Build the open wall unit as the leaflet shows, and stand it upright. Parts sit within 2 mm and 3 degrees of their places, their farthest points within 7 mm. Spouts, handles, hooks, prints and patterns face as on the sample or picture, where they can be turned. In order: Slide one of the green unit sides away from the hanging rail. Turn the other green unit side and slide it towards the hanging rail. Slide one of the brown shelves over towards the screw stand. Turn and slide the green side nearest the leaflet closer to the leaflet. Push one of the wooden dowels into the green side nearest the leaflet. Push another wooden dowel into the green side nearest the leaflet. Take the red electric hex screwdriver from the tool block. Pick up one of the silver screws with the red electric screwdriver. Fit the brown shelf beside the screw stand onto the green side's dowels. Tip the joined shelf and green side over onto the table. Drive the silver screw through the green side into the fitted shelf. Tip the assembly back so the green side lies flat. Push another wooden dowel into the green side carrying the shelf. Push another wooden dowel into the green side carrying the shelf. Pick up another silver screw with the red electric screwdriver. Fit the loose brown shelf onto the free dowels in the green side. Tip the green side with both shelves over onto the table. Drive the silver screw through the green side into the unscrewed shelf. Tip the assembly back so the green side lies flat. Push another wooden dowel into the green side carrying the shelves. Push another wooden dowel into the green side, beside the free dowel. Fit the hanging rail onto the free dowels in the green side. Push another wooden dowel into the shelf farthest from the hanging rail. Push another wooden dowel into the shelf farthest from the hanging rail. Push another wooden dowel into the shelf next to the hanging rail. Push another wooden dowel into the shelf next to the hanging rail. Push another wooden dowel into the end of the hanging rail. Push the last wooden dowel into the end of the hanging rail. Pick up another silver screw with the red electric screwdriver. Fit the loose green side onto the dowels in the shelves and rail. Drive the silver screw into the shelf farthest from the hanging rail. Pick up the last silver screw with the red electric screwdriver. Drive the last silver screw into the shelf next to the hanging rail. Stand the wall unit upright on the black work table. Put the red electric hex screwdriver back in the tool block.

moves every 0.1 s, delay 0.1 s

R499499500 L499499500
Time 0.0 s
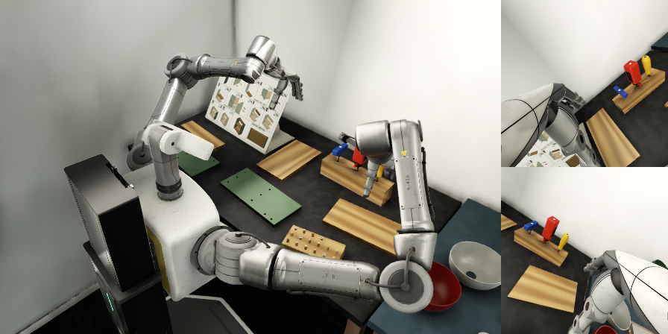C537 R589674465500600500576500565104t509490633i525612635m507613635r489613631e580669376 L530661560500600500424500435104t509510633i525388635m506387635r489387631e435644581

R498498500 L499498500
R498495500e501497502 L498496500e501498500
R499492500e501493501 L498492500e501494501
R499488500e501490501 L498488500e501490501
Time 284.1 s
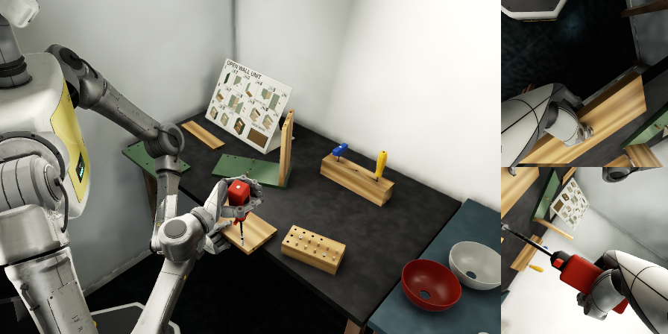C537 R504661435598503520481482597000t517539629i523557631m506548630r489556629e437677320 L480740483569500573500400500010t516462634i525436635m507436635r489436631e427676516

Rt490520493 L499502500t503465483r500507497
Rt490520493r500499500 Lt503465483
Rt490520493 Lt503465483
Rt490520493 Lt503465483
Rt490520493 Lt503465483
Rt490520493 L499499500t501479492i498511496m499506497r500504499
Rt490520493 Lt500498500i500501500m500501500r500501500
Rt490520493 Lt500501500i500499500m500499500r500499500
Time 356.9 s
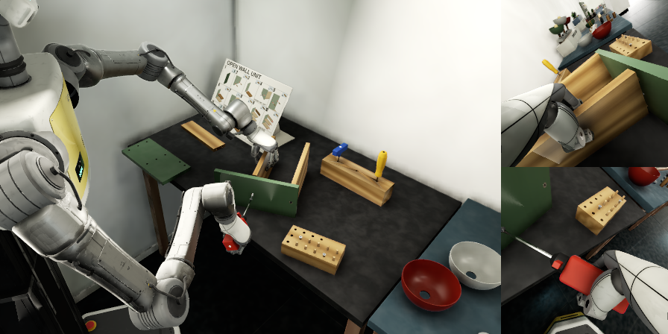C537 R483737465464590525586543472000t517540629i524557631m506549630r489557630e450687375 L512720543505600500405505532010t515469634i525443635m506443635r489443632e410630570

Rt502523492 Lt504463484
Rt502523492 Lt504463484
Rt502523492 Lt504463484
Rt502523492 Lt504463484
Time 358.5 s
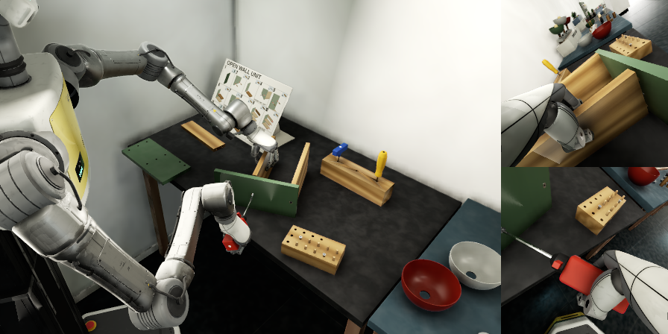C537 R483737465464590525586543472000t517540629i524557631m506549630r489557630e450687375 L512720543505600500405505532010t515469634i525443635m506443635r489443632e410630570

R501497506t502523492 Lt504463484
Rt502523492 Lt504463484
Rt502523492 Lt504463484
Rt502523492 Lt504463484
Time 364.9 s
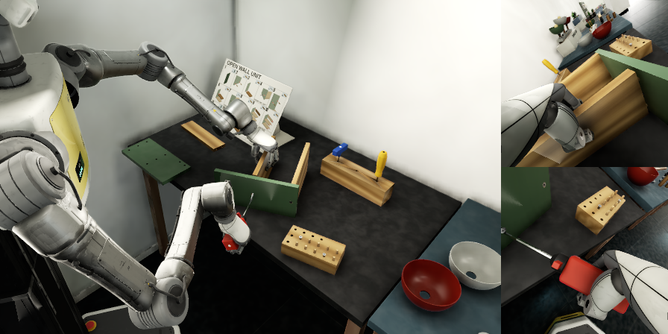C537 R483737465464590525586542471000t517540629i524557631m506549630r489557630e449687376 L512720543505600500405505532010t515469634i525443635m506443635r489443632e410630570

R502496507t502523492 Lt504463484
R502496506t502523492 Lt504463484
Rt501523492 Lt504463484
R500499500t501522492 Lt504463484
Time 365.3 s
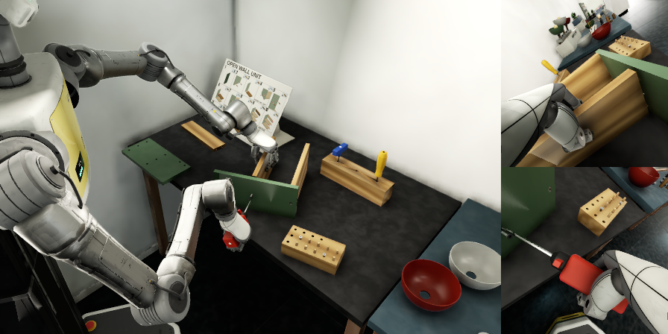C537 R483736467464590525586542471000t517540629i524557632m506549630r489557630e450687377 L512720542505600499406505532010t515469634i526443635m506443635r489443632e410630570

R500499502t501522492 Lt504463484
R501499503t501522492 Lt504463484
R501499503t501522492 Lt504463484
R501499503t501522492 Lt504463484
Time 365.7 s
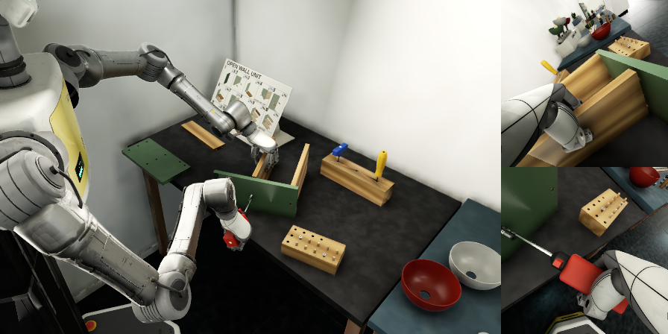C537 R484737468464590524586542471000t517540629i524557632m506549630r489557630e451687379 L512720541505600499405505532010t515469634i526443635m506443635r489443632e410630570

R501499505t501522492 Lt504463484
R501499505t501522492 Lt504463484
R501498505t501522492 Lt504463484
Rt501522492 Lt504463484
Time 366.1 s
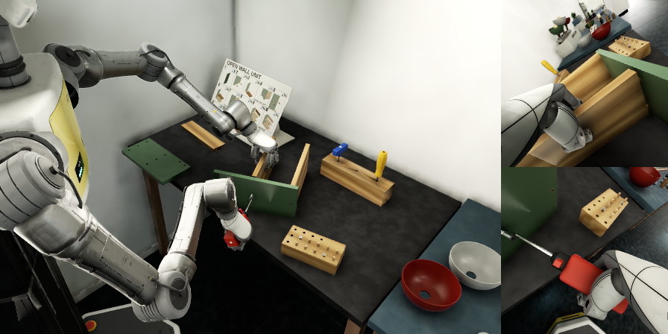C537 R484737469464590525586543471000t517540629i524557632m506549630r489557630e450687380 L512720541505600500405505532010t515469634i526443635m506443635r489443632e410630570

R501497505t501522492 Lt504463484
R501498503t501522492 Lt504463484
R501498504t501522492 Lt504463484
R501498505t501522492 Lt504463484
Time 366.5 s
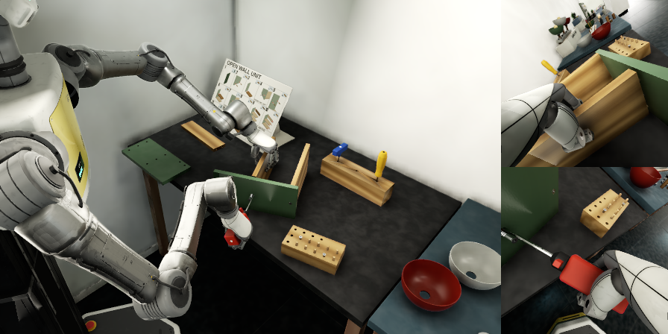C537 R484737469464590525586543471000t517540629i524557632m506549630r489557630e451686380 L512720541505600500406505532010t515469634i526443635m506443635r489443632e410630570

Rt501522492 Lt504463484
R501498505t501522492 Lt504463484
Rt501522492 Lt504463484
R501498505t501522492 Lt504463484
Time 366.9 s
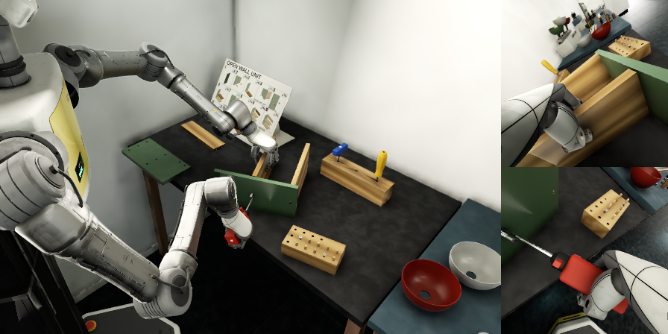C537 R485737470464590525586543471000t517540629i524557632m506549630r489557630e451686381 L512720542505600500406505532010t515469634i526443635m506443635r489443632e410630570

Rt501522492 Lt504463484
R501497505t501522492 Lt504463484
Rt501522492 Lt504463484
R501497505t501522492 Lt504463484
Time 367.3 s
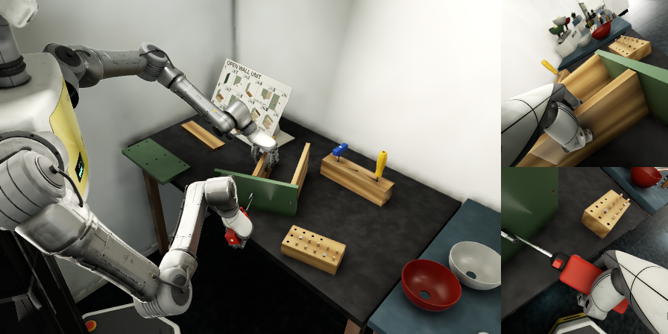C537 R485737471464590525586542470000t517540629i524557632m506549630r489557630e451686382 L512720542505600500405505532010t515469634i526443635m506443635r489443632e410630570

R501498505t501522492 Lt504463484
R501498506t501522492 Lt504463484
Rt501522492 Lt504463484
R500497505t501522492 Lt504463484
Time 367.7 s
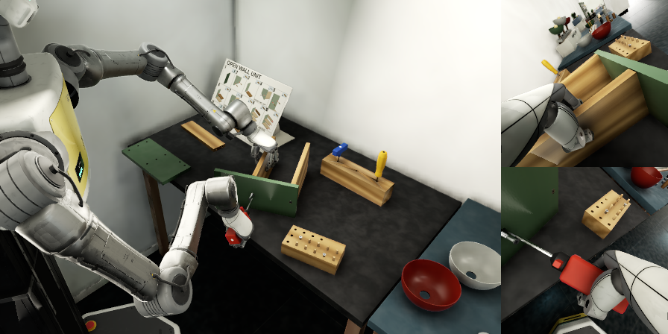C537 R485737471464590525586542470000t517540629i524557632m506549630r489557630e451686382 L512720542505600500405505532010t515469634i526443635m506443635r489443632e410630570

R500497505t501522492 Lt504463484
Rt501522492 Lt504463484
R501497505t501522492 Lt504463484
R501497506t501522492 Lt504463484
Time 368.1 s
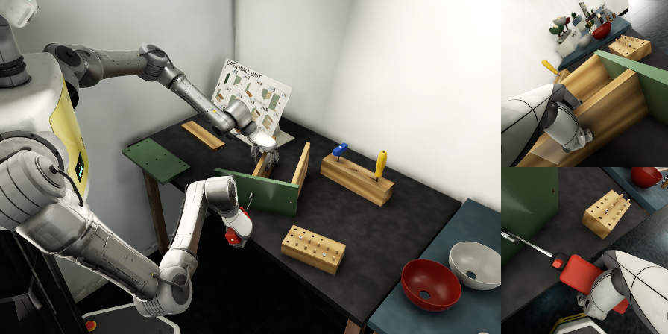C537 R485737471464590526586542470000t517540629i524557632m506549630r489557630e451686382 L512720542505600500405505532010t515469634i526443635m506443635r489443632e410630570

Rt501522492 Lt504463484
Rt501522492 Lt504463484
Rt501522492 Lt504463484
R501497506t501522492 Lt504463484
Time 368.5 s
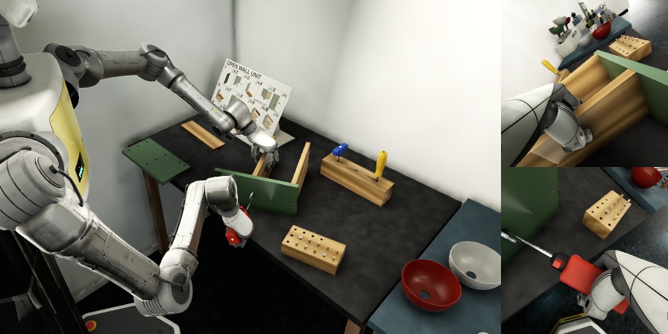C537 R485737472464590526586542470000t517540629i524557632m506549630r489557630e451686382 L512720542505600500405505532010t515469634i525443635m506443635r489443632e410630570

Rt501522492 Lt504463484
Rt501522492 Lt504463484
Rt501522492 Lt504463484
Rt501522492 Lt504463484
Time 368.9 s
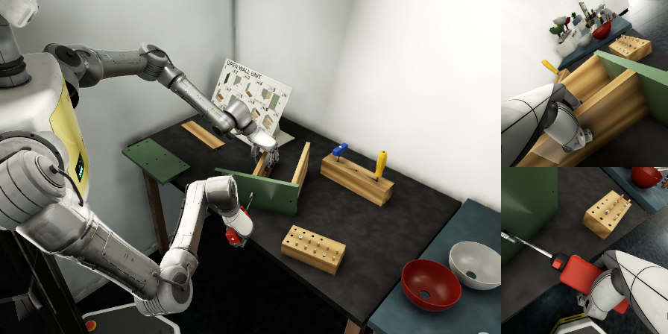C537 R485737472464590526586542470000t517540629i524557632m506549630r489557630e451686383 L512720543505600500405505532010t515469634i525443635m506443635r489443632e410630570

Rt501522492 Lt504463484
Rt501522492 Lt504463484
Rt501522492 Lt504463484
Rt501522492 Lt504463484
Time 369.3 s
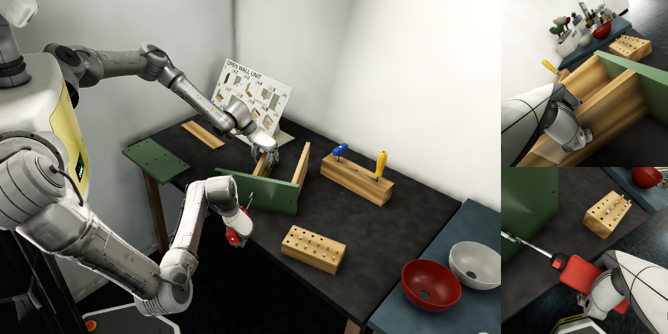C537 R485737472464590526586542471000t517540629i524557632m506549630r489557630e451686383 L512720543505600500405505532010t515469634i525443635m506443635r489443632e410630570

Rt501522492 Lt504463484
Rt501522492 Lt504463484
Rt501522492 Lt504463484
Rt501522492 Lt504463484
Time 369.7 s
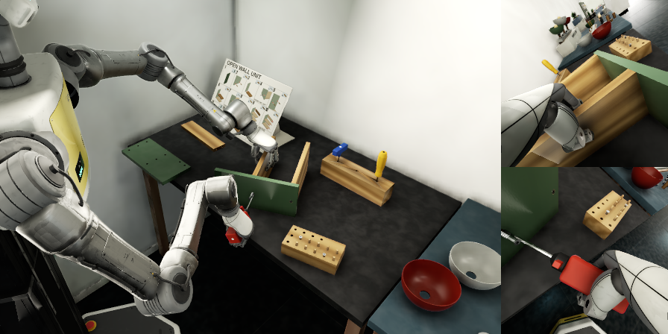C537 R485737472464590526586542471000t517540629i524557632m506549630r489557630e451686383 L512720543505600500405505532010t515469634i525443635m506443635r489443632e410630570

Rt501522492 Lt504463484
Rt501522492 Lt504463484
Rt501522492 Lt504463484
Rt501522492 Lt504463484
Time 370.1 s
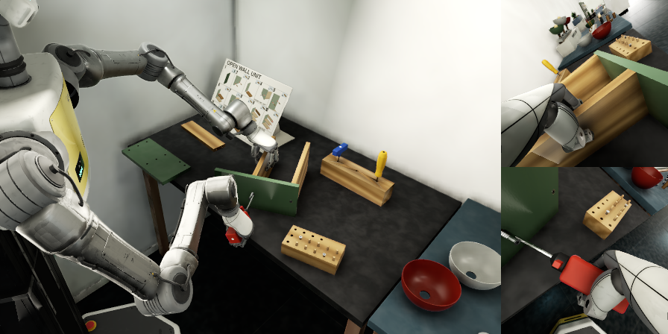C537 R485737472464590526586542471000t517540629i524557632m506549630r489557630e451686383 L512720543505600500405505532010t515469634i525443635m506443635r489443632e410630570

Rt501522492 Lt504463484
Rt501522492 Lt504463484
Rt501522492 Lt504463484
Rt501522492 Lt504463484
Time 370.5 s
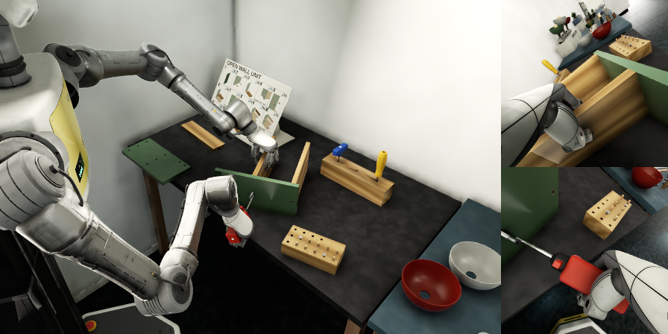C537 R485737472464590526586542471000t517540629i524557632m506549630r489557630e451686383 L512720543505600500405505532010t515469634i525443635m506443635r489443632e410630570

Rt501522492 Lt504463484
Rt501522492 Lt504463484
Rt501522492 Lt504463484
Rt501522492 Lt504463484
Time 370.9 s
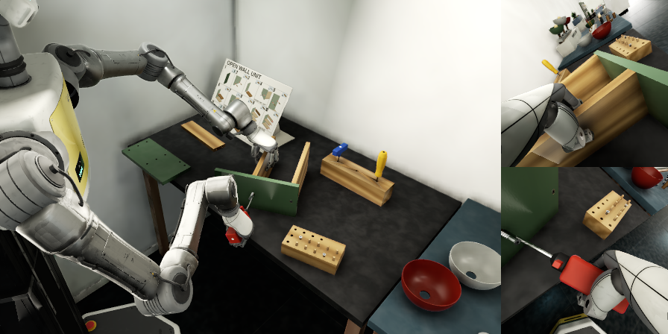C537 R485737472464590526586542471000t517540629i524557632m506549630r489557630e451686383 L512720543505600500405505532010t515469634i525443635m506443635r489443632e410630570

Rt501522492 Lt504463484
Rt501522492 Lt504463484
Rt501522492 Lt504463484
Rt501522492 Lt504463484
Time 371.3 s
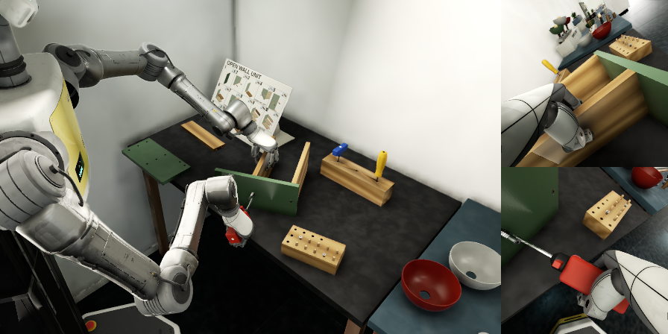C537 R485737472464590526586542471000t517540629i524557632m506549630r489557630e451686383 L512720543505600500405505532010t515469634i525443635m506443635r489443632e410630570

Rt501522492 Lt504463484
Rt501522492 Lt504463484
Rt501522492 Lt504463484
Rt501522492 Lt504463484
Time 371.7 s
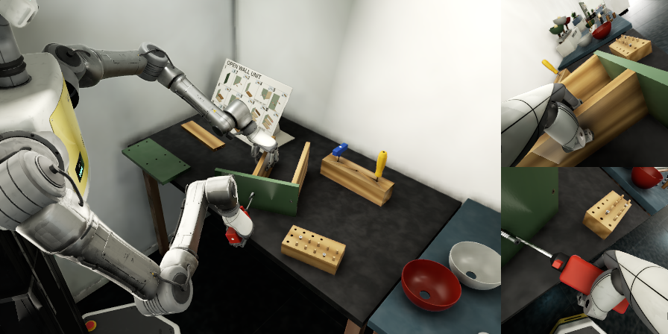C537 R485737472464590526586542471000t517540629i524557632m506549630r489557630e451686383 L512720543505600500405505532010t515469634i525443635m506443635r489443632e410630570

Rt501522492 Lt504463484
Rt501522492 Lt504463484
Rt501522492 Lt504463484
Rt501522492 Lt504463484
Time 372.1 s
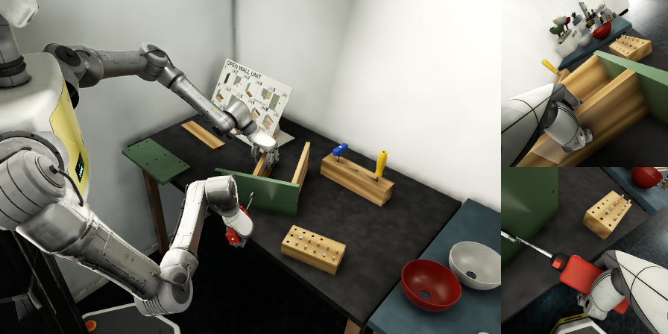C537 R485737472464590526586542471000t517540629i524557632m506549630r489557630e451686383 L512720543505600500405505532010t515469634i525443635m506443635r489443632e410630570

R501497506t501522492 Lt504463484
Rt501522492 Lt504463484
R501497506t501522492 Lt504463484
R501497506498498501500t501522492 Lt504463484
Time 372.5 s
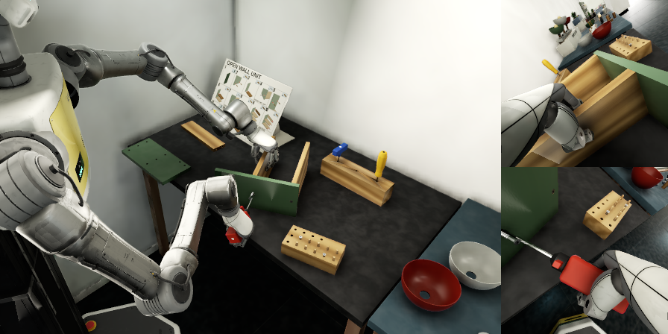C537 R485737472464590526586542471000t517540629i524557632m506549630r489557630e451686383 L512720543505600500405505532010t515469634i525443635m506443635r489443632e410630570

Rt501522492 Lt504463484
Rt501522492 Lt504463484
R501497506t501522492 Lt504463484
Rt501522492 Lt504463484
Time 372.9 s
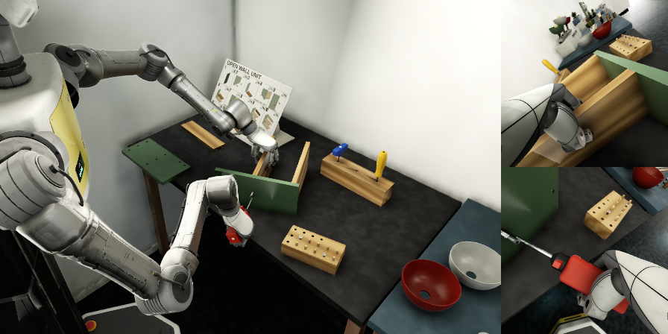C537 R485737472464590525586543471000t517540629i524557632m506549630r489557630e451686383 L512720543505600500405505532010t515469634i525443635m506443635r489443632e410630570

Rt501522492 Lt504463484
Rt501522492 Lt504463484
Rt501522492 Lt504463484
Rt501522492 Lt504463484
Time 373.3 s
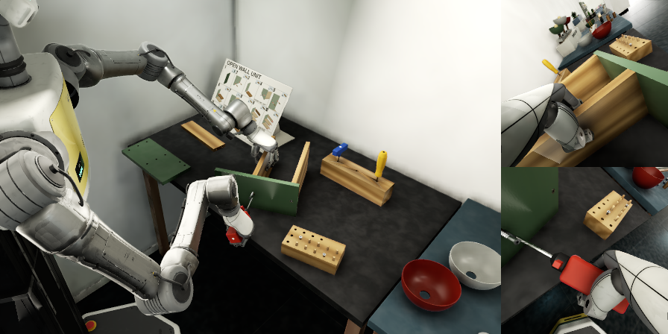C537 R485737472464590526586543471000t517540629i524557632m506549630r489557630e451686383 L512720543505600500405505532010t515469634i525443635m506443635r489443632e410630570

Rt501522492 Lt504463484
Rt501522492 Lt504463484
R500497505t501522492 Lt504463484
Rt501522492 Lt504463484
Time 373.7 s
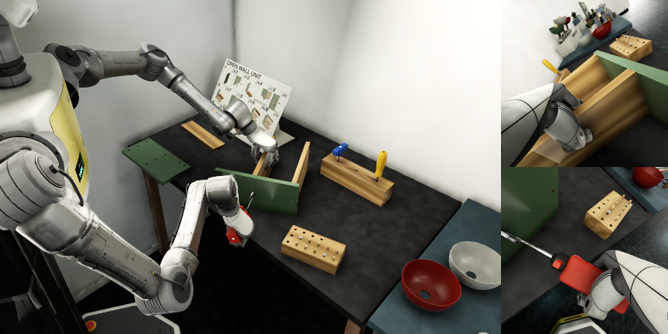C537 R485737472464590526586543471000t517540629i524557632m506549630r489557630e451686383 L512720543505600500405505532010t515469634i525443635m506443635r489443632e410630570

R501497505t501522492 Lt504463484
Rt501522492 Lt504463484
Rt501522492 Lt504463484
Rt501522492 Lt504463484
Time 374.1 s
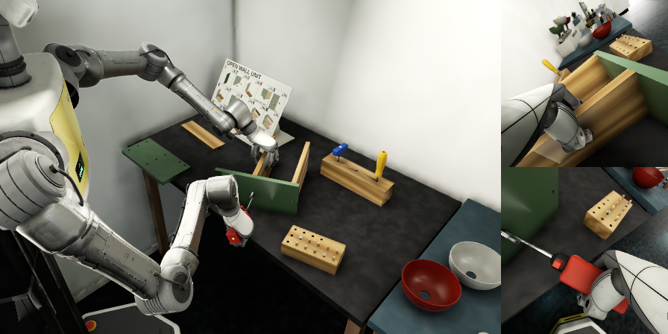C537 R485737472464590525586543471000t517540629i524557632m506549630r489557630e451686383 L512720543505600500405505532010t515469634i525443635m506443635r489443632e410630570

Rt501522492 Lt504463484
Rt501522492 Lt504463484
Rt501522492 Lt504463484
Rt501522492 Lt504463484
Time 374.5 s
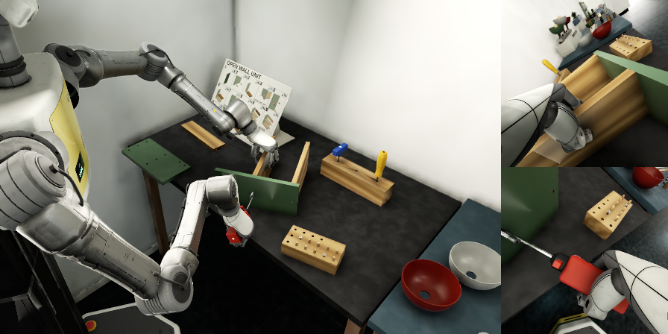C537 R485737472464590525586543471000t517540629i524557632m506549630r489557630e451686383 L512720543505600500405505532010t515469634i525443635m506443635r489443632e410630570

Rt501522492 Lt504463484
Rt501522492 Lt504463484
Rt501522492 Lt504463484
Rt501522492 Lt504463484
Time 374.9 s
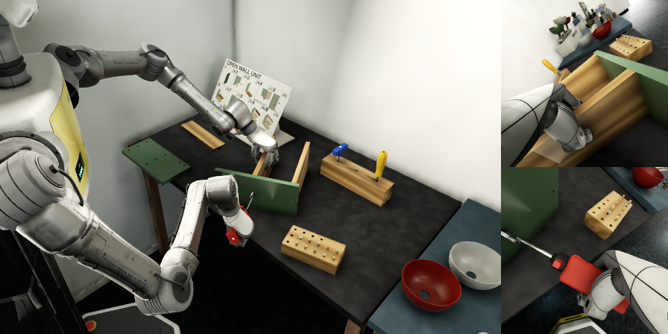C537 R485737472464590525586543471000t517540629i524557632m506549630r489557630e451686383 L512720543505600500405505532010t515469634i525443635m506443635r489443632e410630570

Rt501522492 Lt504463484
Rt501522492 Lt504463484
Rt501522492 Lt504463484
Rt501522492 Lt504463484
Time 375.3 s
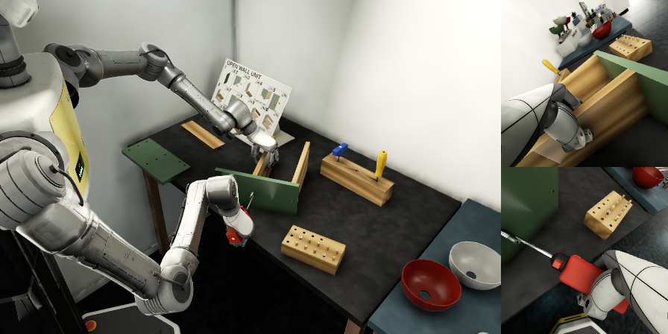C537 R485737472464590525586543471000t517540629i524557632m506549630r489557630e451686383 L512720543505600500405505532010t515469634i525443635m506443635r489443632e410630570

Rt501522492 Lt504463484
Rt501522492 Lt504463484
Rt501522492 Lt504463484
Rt501522492 Lt504463484
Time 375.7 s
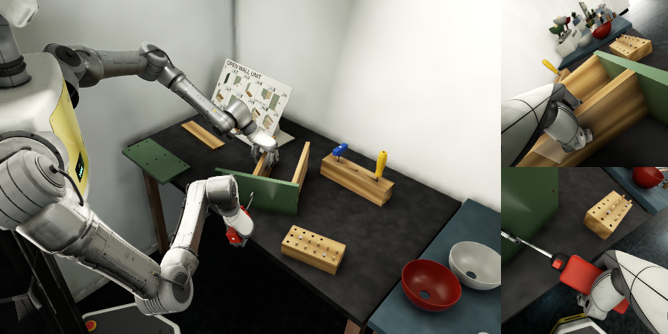C537 R485737472464590525586543471000t517540629i524557632m506549630r489557630e451686383 L512720543505600500405505532010t515469634i525443635m506443635r489443632e410630570

Rt501522492 Lt504463484
Rt501522492 Lt504463484
Rt501522492 Lt504463484
Rt501522492 Lt504463484
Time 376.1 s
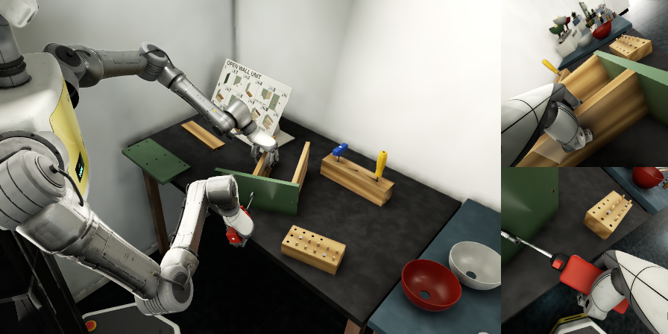C537 R485737472464590525586543471000t517540629i524557632m506549630r489557630e451686383 L512720543505600500405505532010t515469634i525443635m506443635r489443632e410630570

Rt501522492 Lt504463484
Rt501522492 Lt504463484
Rt501522492 Lt504463484
Rt501522492 Lt504463484
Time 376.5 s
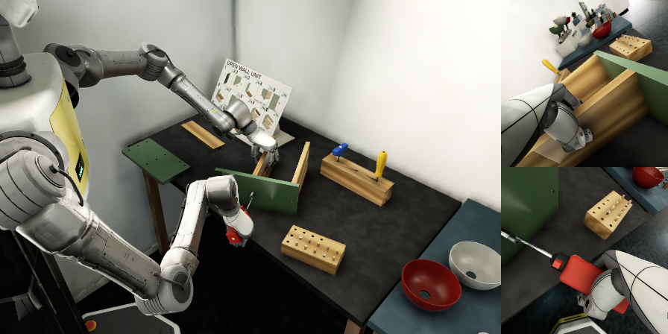C537 R485737472464590525586543471000t517540629i524557632m506549630r489557630e451686383 L512720543505600500405505532010t515469634i525443635m506443635r489443632e410630570

Rt501522492 Lt504463484
Rt501522492 Lt504463484
Rt501522492 Lt504463484
Rt501522492 Lt504463484
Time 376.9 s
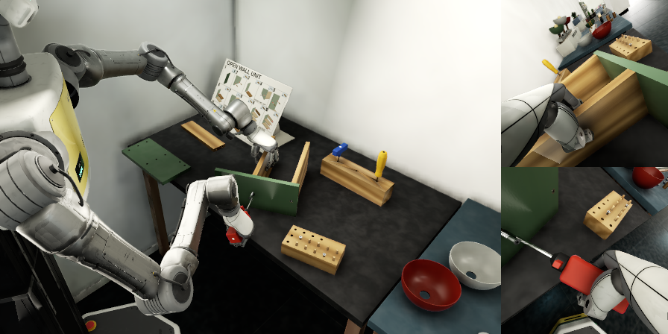C537 R485737472464590525586543471000t517540629i524557632m506549630r489557630e451686383 L512720543505600500405505532010t515469634i525443635m506443635r489443632e410630570

Rt501522492 Lt504463484
Rt501522492 Lt504463484
Rt501522492 Lt504463484
Rt501522492 Lt504463484
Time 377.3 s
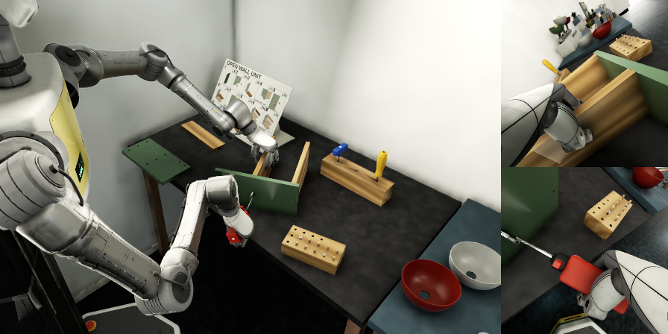C537 R485737472464590525586543471000t517540629i524557632m506549630r489557630e451686383 L512720543505600500405505532010t515469634i525443635m506443635r489443632e410630570

Rt501522492 Lt504463484
Rt501522492 Lt504463484
Rt501522492 Lt504463484
Rt501522492 Lt504463484
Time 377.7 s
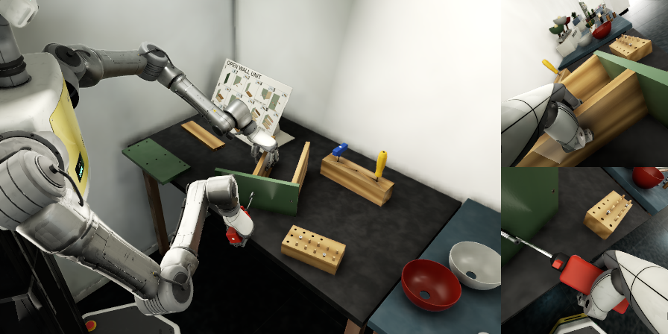C537 R485737472464590525586543471000t517540629i524557632m506549630r489557630e451686383 L512720543505600500405505532010t515469634i525443635m506443635r489443632e410630570

Rt501522492 Lt504463484
Rt501522492 Lt504463484
Rt501522492 Lt504463484
Rt501522492 Lt504463484
